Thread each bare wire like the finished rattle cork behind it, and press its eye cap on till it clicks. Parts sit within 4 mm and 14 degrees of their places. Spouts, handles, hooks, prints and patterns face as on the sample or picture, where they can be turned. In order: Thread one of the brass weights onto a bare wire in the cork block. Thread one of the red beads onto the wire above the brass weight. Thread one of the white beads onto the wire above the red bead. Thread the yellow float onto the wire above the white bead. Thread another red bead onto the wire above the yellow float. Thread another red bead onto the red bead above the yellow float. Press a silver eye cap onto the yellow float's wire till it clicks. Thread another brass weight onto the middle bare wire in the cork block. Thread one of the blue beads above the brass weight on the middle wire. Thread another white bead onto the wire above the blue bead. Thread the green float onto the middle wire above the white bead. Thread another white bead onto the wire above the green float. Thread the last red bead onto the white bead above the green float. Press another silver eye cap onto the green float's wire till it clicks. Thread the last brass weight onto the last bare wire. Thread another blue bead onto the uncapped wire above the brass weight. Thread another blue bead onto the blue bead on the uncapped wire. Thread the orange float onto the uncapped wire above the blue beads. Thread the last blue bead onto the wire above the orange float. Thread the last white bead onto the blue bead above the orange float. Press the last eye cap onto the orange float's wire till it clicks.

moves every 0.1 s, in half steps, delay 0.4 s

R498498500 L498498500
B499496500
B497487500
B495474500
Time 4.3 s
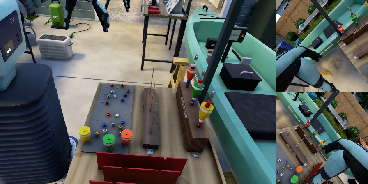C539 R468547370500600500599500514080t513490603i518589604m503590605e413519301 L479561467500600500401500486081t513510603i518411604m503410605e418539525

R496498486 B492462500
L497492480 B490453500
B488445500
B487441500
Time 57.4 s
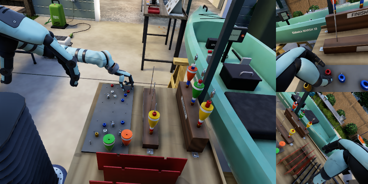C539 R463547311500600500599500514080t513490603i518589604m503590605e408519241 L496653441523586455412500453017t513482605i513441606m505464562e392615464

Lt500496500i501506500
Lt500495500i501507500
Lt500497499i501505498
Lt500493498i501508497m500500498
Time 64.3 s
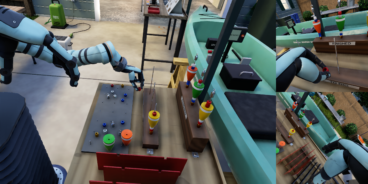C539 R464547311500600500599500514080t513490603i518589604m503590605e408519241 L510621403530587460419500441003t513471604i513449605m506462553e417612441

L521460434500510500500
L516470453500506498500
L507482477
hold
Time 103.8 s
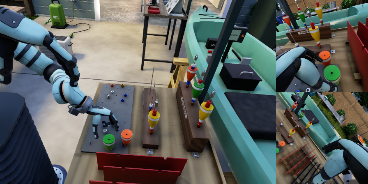C539 R463547311500600500599500514080t513490603i518589604m503590605e408520241 L481638354523587456412500453043t513499605i513424605m505463562e412623423

Lt500497500i500505500
Lt500497500i500505500
Lt500497500i500505500
Lt500497500i500505500
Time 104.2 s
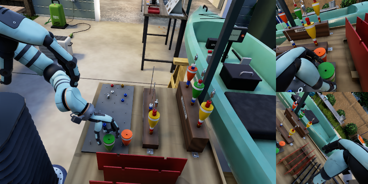C539 R464547311500600500599500514080t513490603i518589604m503590605e408519241 L482643352523587456412500453036t513495605i513430605m505463562e412623423

Lt500496500i500505500
Lt500496500i500505500
Lt500499500i500501500
Lt500496500i500505499m500500499
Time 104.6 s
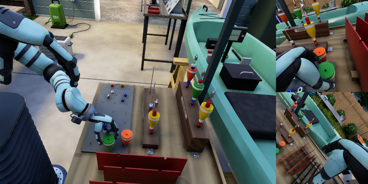C539 R464547310500600500599500514080t513490603i518589604m503590605e408519241 L482643352523587456412500453030t513492605i513436605m505463562e412623423

L498490502t500491499i500509498m500500497
L498480502t501489499i501511498
L498466500i501510498m500500497
L498452502t500487498i501512497m500500497e518484501
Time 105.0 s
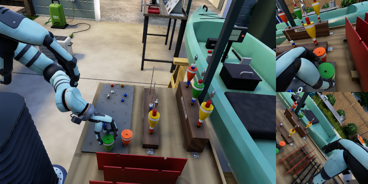C539 R464547311500600500599500514080t513490603i518589604m503590605e408519241 L482643352523587456412500453027t513490605i513439606m505463562e412623423

L506440515e526476510
L518432530m500500497e524474513
L531430546t500492499i501508498e523472519
L538432557t500495500i501506499m500500498e524466529
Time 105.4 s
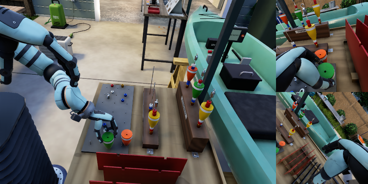C539 R464547311500600500599500514080t513490603i518589604m503590605e408519241 L482639352523587456412500453025t513489605i513441605m505463559e413622422

L544438565
L546442568i501506499
L548446570m500500501
L549448572
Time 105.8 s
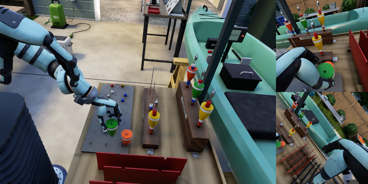C539 R464547311500600500599500514080t513490603i518589604m503590605e408519242 L487626358523587456412500453025t513489604i512441605m505463556e418617425

L549450574
L549450574
L549452572
L549454572
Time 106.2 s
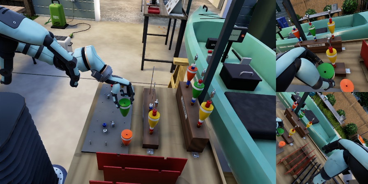C539 R464547311500600500599500514080t513490603i518589604m503590605e408519241 L497613373523587456412499453026t512490605i513441605m505463555e422609432

L547456572
L544458568t501493499
L536464553t501491499i501507499
L526472539t501490499i501508499m500500499
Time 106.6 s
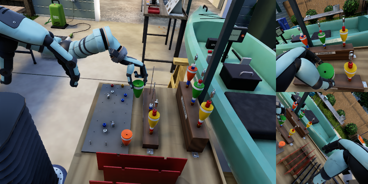C539 R464547311500600500599500514080t513490603i518589604m503590605e408519241 L507604387523587456412499453026t512490605i513441605m505463556e426600439

L511484521t500492500m500499498
L501492508t500495500i500506499m500500499
hold
Lm500500501
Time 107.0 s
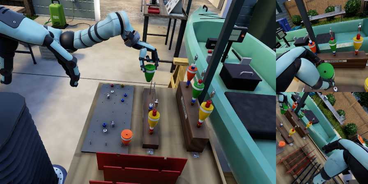C539 R464547311500600500599500514080t513490603i518589604m503590605e408519241 L519595403523587455412499453025t513489604i513440605m505463556e429591442

L499498496i501506499m500500501
L513500478
L525502460
L516504469
